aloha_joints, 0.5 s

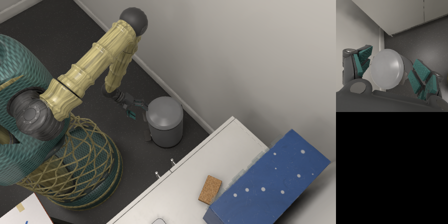R joints 100 -10 18 123 -116 -66 79, 481 -161 564, 35 -57 -74, -75 30 -59, 95. Torso joints 569. Camera 162 -873 2006, 27 37 -89, 76 -65 -4
[1.749, -0.173, 0.322, 2.154, -2.028, -1.157, 1.386, 0.85, 0.569]

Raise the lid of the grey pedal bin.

[1.469, -0.190, 0.314, 1.986, -2.375, -1.417, 1.637, 0.80, 0.570]
